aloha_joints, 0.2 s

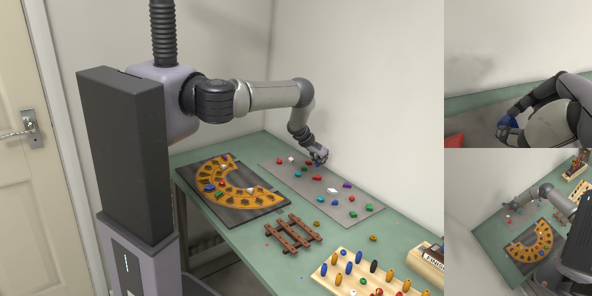R joints 90 25 38 67 64 54 -33, 604 -262 807, 25 6 -97, 24 -97 0, 6, tips 12 25 104, 13 50 105, 6 37 55, -8 34 49. Torso joints 831. Base. Camera -570 -684 1527, 69 54 -49, 62 -78 1
[1.563, 0.442, 0.661, 1.168, 1.123, 0.949, -0.574, 0.07, 0.012, 0.025, 0.104, 0.013, 0.050, 0.105, 0.006, 0.037, 0.055, -0.008, 0.034, 0.049, 0.831, 0.000, 0.000, 0.000]

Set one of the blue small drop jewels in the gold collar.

[1.700, 0.561, 0.607, 1.539, 0.851, 0.922, -0.506, 0.00, 0.013, 0.036, 0.101, 0.015, 0.039, 0.101, 0.006, 0.037, 0.053, -0.008, 0.034, 0.048, 0.832, 0.000, 0.000, 0.000]
